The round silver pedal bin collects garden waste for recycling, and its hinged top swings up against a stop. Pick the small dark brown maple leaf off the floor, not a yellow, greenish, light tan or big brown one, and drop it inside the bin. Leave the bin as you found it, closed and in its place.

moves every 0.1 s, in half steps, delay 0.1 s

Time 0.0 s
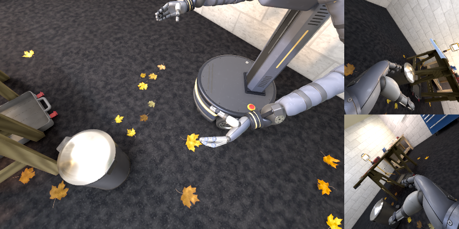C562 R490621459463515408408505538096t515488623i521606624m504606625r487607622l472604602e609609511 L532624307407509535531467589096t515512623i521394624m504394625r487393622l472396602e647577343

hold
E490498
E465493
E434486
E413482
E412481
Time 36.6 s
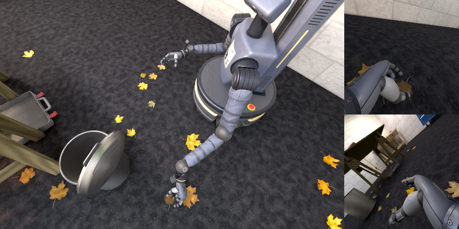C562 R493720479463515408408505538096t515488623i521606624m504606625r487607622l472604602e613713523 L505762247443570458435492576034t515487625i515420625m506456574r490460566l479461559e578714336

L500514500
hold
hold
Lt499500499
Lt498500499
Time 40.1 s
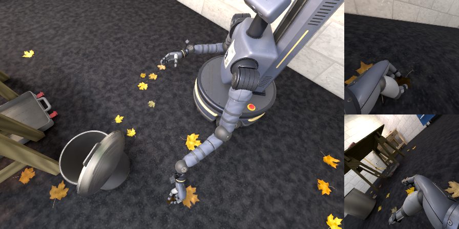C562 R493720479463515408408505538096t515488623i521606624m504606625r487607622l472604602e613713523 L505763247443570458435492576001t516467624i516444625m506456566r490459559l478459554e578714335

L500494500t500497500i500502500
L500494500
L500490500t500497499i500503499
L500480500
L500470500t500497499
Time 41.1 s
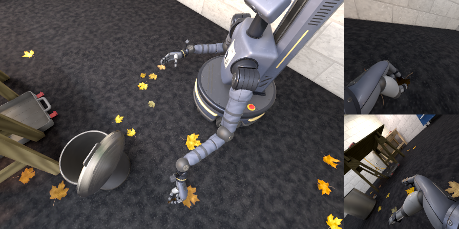C562 R493720479463515408408505538096t515488623i521606624m504606625r487607622l472604602e613713523 L505749247443570458435492575000t515465624i516445625m506456568r490459560l478459554e580714335

hold
hold
hold
L492492507498498499500
L485480519
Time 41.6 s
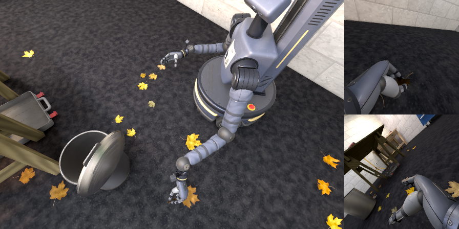C562 R493720479463515408408505538096t515488623i521606624m504606625r487607622l472604602e613713523 L505745247443570458435492576000t515465624i516445625m506456568r490459560l478459554e581713333

L474464539496500500500t500498500i500501500l501501501
L465450554492500499500m500501501r500500501
L455442565491500500500t500499500e478508519
L450436572491500500500i500501500m500500502r500500502l500500501
L449434574489500500500m500500502l500500501
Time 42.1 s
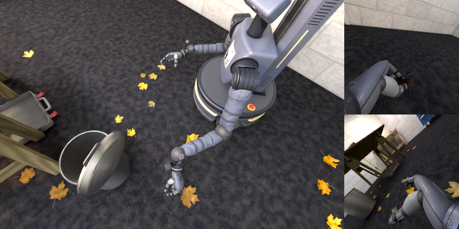C562 R493720479463515408408505538096t515488623i521606624m504606625r487607622l472604602e613713523 L497734258444568454434497575000t515465624i516445625m506457569r490459561l479460555e577715337

L449432574489500500500l500500501
L449432574489500500500r500500501l500500501
L449434574490500498500m500500501e451496516
L448436573492500499500r500500501e450492515
L448434571491500500500l501500501e446490518
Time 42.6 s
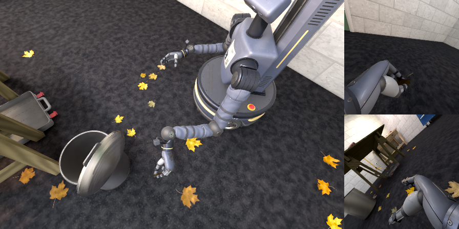C562 R493720479463515408408505538096t515488623i521606624m504606625r487607622l472604602e613713523 L484716278444564447434505575000t515465624i516445625m506457571r490459563l478460557e566716343

L449434574491502500500e443488520
L449432574489502500500
L447432570491502500500m500500501
L445434570491504500500
L442434566493506501500e436476539
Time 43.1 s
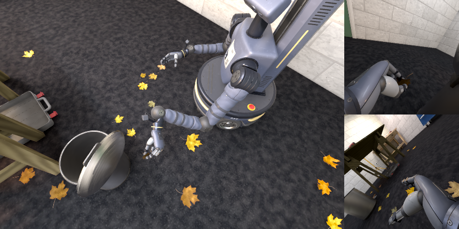C562 R493720479463515408408505538096t515488623i521606624m504606625r487607622l472604602e613713523 L470698298444559442435511575000t515465624i516445625m506457571r490459564l479460558e550712349

L439436563495506502500e435474552
L435436561495510502500
L431436557497514503500
L427436546500518504500
L422440537504524506500
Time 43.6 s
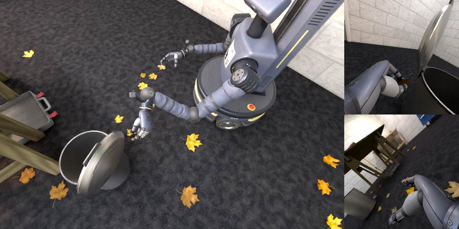C562 R493720479463515408408505538096t515488623i521606624m504606625r487607622l472604602e613713523 L453680315439556444440515579000t515465624i516445625m506457572r490459564l479460558e533704360

L419450521507530508500
L419460505511534509500
L425470491513536510500
L428476479514536508500e481470474
L425480467516536507500e478462466
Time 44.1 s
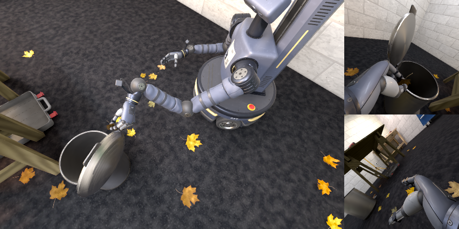C562 R493720479463515408408505538096t515488623i521606624m504606625r487607622l472604602e613713523 L430667320423554467463505593000t515465624i516445625m506457572r490459564l479460558e522693362

L423480457516532503500
L429484444512520492500
L440490434506504483500
L459504431500490476500
L476522432496482474500
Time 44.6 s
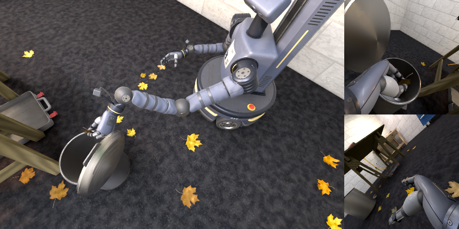C562 R493720479463515408408505538096t515488623i521606624m504606625r487607622l472604602e613713523 L411662309420560489483495598000t515465624i516445625m506457572r490459564l479460558e512675354

L486548439495484482500
L491566448497490492500
L495560463500496496500
L497536477
L500516489
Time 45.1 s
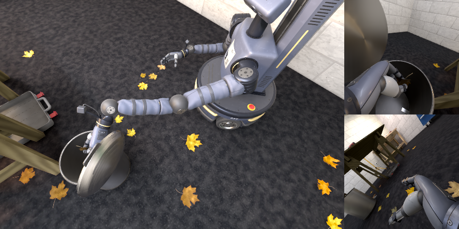C562 R493720479463515408408505538096t515488623i521606624m504606625r487607622l472604602e613713523 L407675294431570480472500596000t515465624i516445625m506457572r490459564l479460558e508662350

hold
hold
hold
L500502500
Lt500499500i500501500
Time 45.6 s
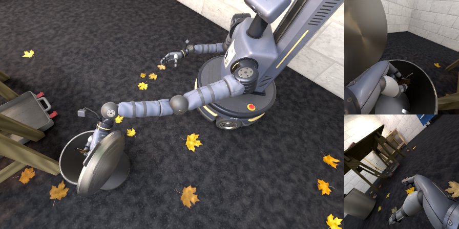C562 R493720479463515408408505538096t515488623i521606624m504606625r487607622l472604602e613713523 L407677293431570480472500596000t515465624i516445625m506457572r490459564l479460558e509662349

L500502500t500501500i500499500
Lt500502500i500498500
Lt500504500i499496500
Lt500505500i499494500
Lt500513500i499486500m500500501r500500501l500500501
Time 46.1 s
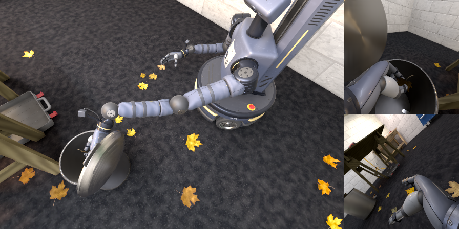C562 R493720479463515408408505538096t515488623i521606624m504606625r487607622l472604602e613713523 L407677293431570480472500596003t515468624i516442625m506456572r490459564l479460558e509662349

Lt500512500i499485500r500500502
Lm500500501
Li500494500m500500501l500501501
hold
hold
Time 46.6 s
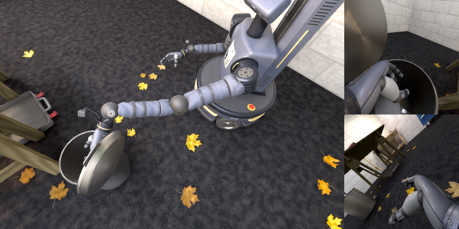C562 R493720479463515408408505538096t515488623i521606624m504606625r487607622l472604602e613713523 L407677293431570480472500596024t515480624i515426625m506456574r490459566l479461559e509662349

hold
hold
hold
hold
hold
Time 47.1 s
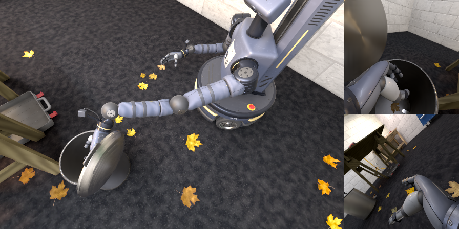C562 R493720479463515408408505538096t515488623i521606624m504606625r487607622l472604602e613713523 L407677293431570480472500596025t515481624i515426625m506456574r490459566l479461559e509662349

hold
L500488500t501506500i500494500
L499472502
L504446506501498503500t500505500
L512430512502494505500
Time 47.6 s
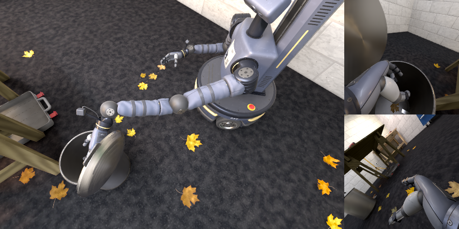C562 R493720479463515408408505538096t515488623i521606624m504606625r487607622l472604602e613713523 L407673293431570480472500596032t515486624i515421625m506456574r490459566l479461559e508661349

L527426527505486513500
L538432543510478517500
L545442551511472520500
L548446554510472522500
L549448552510472522500
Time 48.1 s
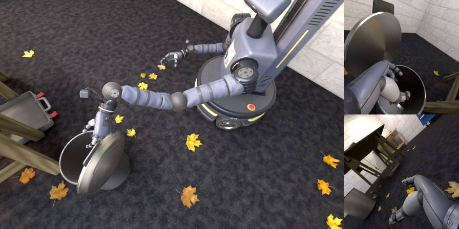C562 R493720479463515408408505538096t515488623i521606624m504606625r487607622l472604602e613713523 L416654302426561472457488589033t515487624i515420625m506456574r490459566l479461559e508664354

L553446552509470519500
L561440549504468515500
L569438542498468510500
L574438525491472500500
L577442510485476489500e496492514
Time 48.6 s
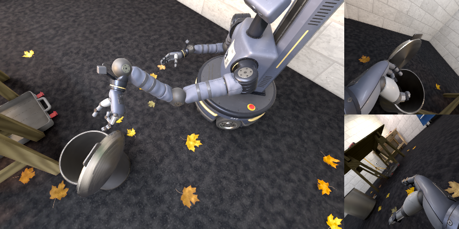C562 R493720479463515408408505538096t515488623i521606624m504606625r487607622l472604602e613713523 L432638314428551453437478574033t515487624i515420625m506456574r490459566l479461559e507666363

L575450494482480481500e497496516
L568460485478484475500e500504504
L561468477478486471500e503508497
L553476469477486472500e504512502
L530498452483490479500e505516498
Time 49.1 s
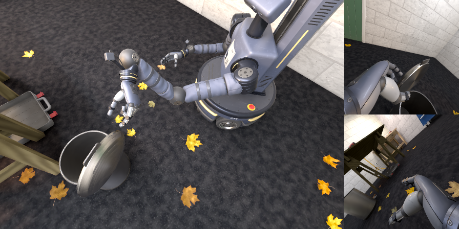C562 R493720479463515408408505538096t515488623i521606624m504606625r487607622l472604602e613713523 L451626310447553434424505565033t515487624i515420625m506456574r490459566l479461559e507666365

L505526439490494487500
L492530444
L489524462
L491516476498500499500
L494512484
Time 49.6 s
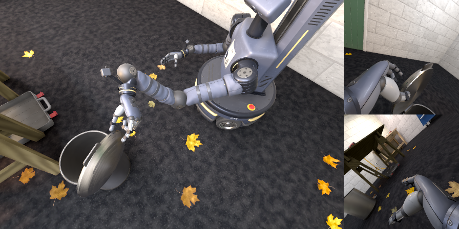C562 R493720479463515408408505538096t515488623i521606624m504606625r487607622l472604602e613713523 L452631298454553429423515562033t515487624i515420625m506456574r490459566l479461559e508669361

L497506492
hold
hold
hold
L495498502498502499500
L488498503497504497500
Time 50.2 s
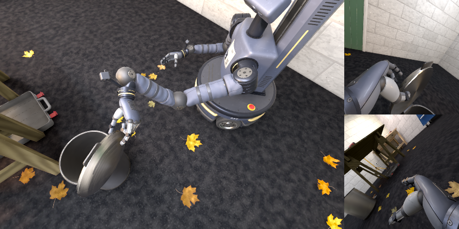C562 R493720479463515408408505538096t515488623i521606624m504606625r487607622l472604602e613713523 L452633296454552428423516561033t515487624i515420625m506456574r490459566l479461559e509670360

L477498507493508490500
L465498510489512486500
L453500516484514482500
L445502519481516478500
L441506520480518476500
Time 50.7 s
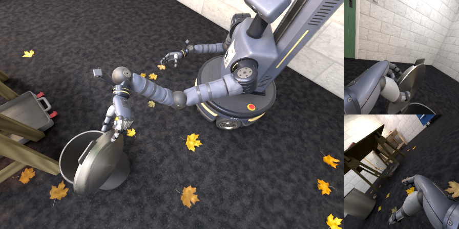C562 R493720479463515408408505538096t515488623i521606624m504606625r487607622l472604602e613713523 L443632299454551428432532566034t515487624i515419625m506456574r490459566l479461559e508669361

L439510519480520476500
L439516519480520476500i500501500
L441518520478520475500
L445522521478520475500
L447524525480520476500
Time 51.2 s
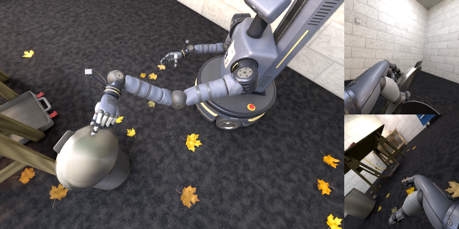C562 R493720479463515408408505538096t515488623i521606624m504606625r487607622l472604602e613713523 L427636304453548426454558567034t515487624i515420625m506456574r490459566l479461559e508668361

L447528525480520476500
L449532525480520476500
L453538523480520476500
L453540521480520476500
L456544520480518476500
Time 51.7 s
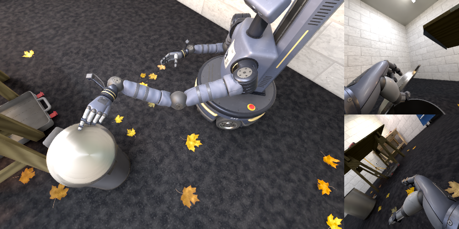C562 R493720479463515408408505538096t515488623i521606624m504606625r487607622l472604602e613713523 L413645311450545426482578560033t515487624i515420625m506456574r490459566l479461559e509670361

L461546520480518476500
L464548517480520476500
L467552516480520476500
L471554516480520476500t500499500
L476554514482518477500
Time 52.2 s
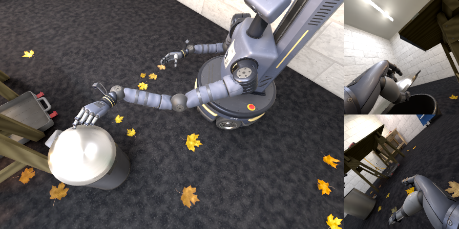C562 R493720479463515408408505538096t515488623i521606624m504606625r487607622l472604602e613713523 L402658316448543427511589544034t515487624i515420625m506456574r490459566l479461559e510673360

L483552510486514483500
L487548510490510489500
L492540507
L496528509
L497518507
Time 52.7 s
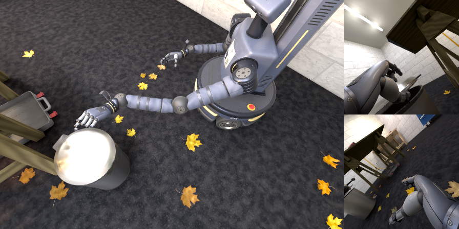C562 R493720479463515408408505538096t515488623i521606624m504606625r487607622l472604602e613713523 L399671318446542427525591534034t515487624i515420625m506456574r490459566l479461559e512677358

L498514505t500498500
L499508502
L499506502
L500506500
L500506500
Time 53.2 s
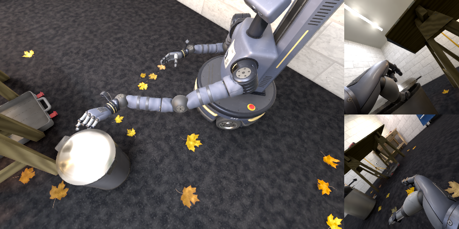C562 R493720479463515408408505538096t515488623i521606624m504606625r487607622l472604602e613713523 L398674319446542427525591534031t515485624i515420625m506456574r490459566l479461559e512677360

hold
L500506500t501502500
L500506500t501503500
L500506500t501504501
L500508500t501504501
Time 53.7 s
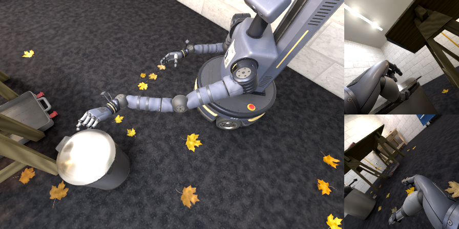C562 R493720479463515408408505538096t515488623i521606624m504606625r487607622l472604602e613713523 L398675320446543427525591534032t515486624i515420625m506456574r490459566l479461559e512677360

L500506500t500501500
hold
hold
Lt499499500
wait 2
L500500504
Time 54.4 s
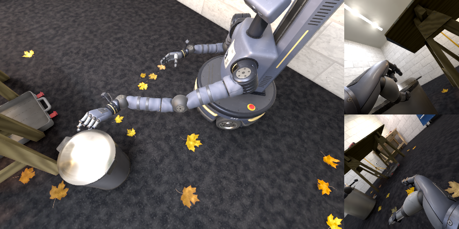C562 R493720479463515408408505538096t515488623i521606624m504606625r487607622l472604602e613713523 L398676320446542427525591534033t515487624i515420625m506456574r490459566l479461559e512677360

L501500512
L502500516
L502502521
L504504535
L505504548
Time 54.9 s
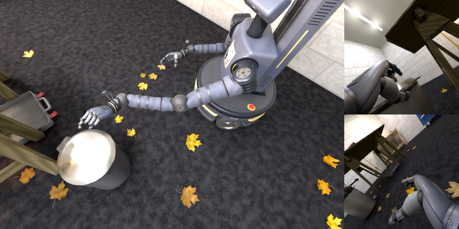C562 R493720479463515408408505538096t515488623i521606624m504606625r487607622l472604602e613713523 L399676324446542427525591534033t515486624i515420625m506456574r490459566l479461559e512678361

L504506554
L505506553
L504504539
L502502525
L501500512
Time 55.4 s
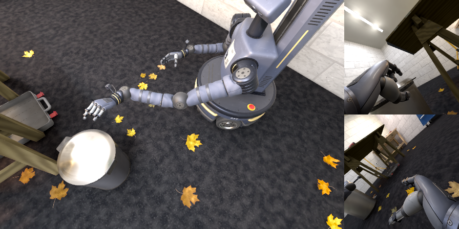C562 R493720479463515408408505538096t515488623i521606624m504606625r487607622l472604602e613713523 L400678336446542427525591534033t515486624i515420625m506456574r490459566l479461559e513680367

hold
hold
hold
hold
hold
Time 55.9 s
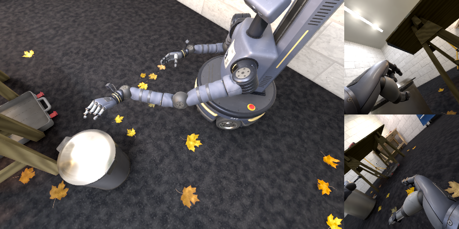C562 R493720479463515408408505538096t515488623i521606624m504606625r487607622l472604602e613713523 L400678337446542427525591534033t515486624i515420625m506456574r490459566l479461559e513680368

hold
hold
hold
hold
hold
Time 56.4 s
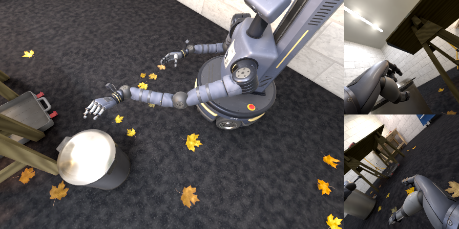C562 R493720479463515408408505538096t515488623i521606624m504606625r487607622l472604602e613713523 L400678337446542427525591534033t515486624i515420625m506456574r490459566l479461559e513680368

done
